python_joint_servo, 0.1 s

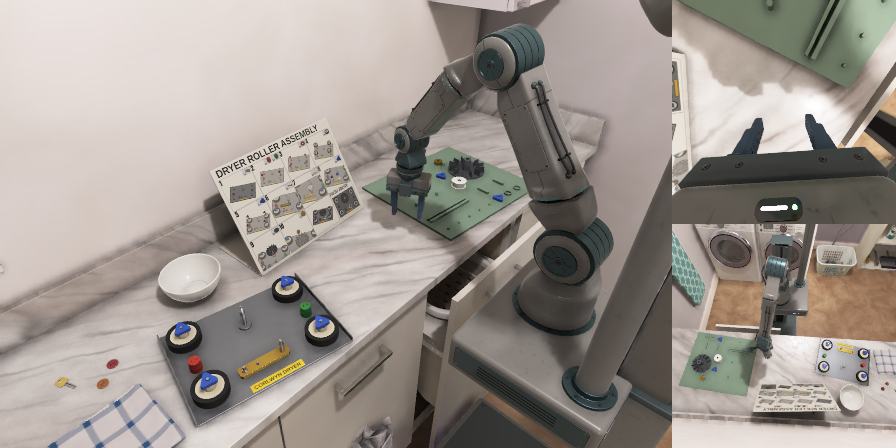R joints 0 27 -9 116 7 39 52, 503 -56 89, -1 0 -100, -91 -41 0, 60. Torso joints 606. Base. Camera -138 802 821, 60 -55 -59, -70 -72 -4
arm.servo_j([-0.002, 0.464, -0.159, 2.019, 0.120, 0.674, 0.909])
arm.gripper.move(0.060)
torso.move(0.606)
base.move(0.000, 0.000, 0.000)

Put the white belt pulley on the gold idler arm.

arm.servo_j([0.127, 0.500, -0.151, 1.952, 0.116, 0.705, 0.733])
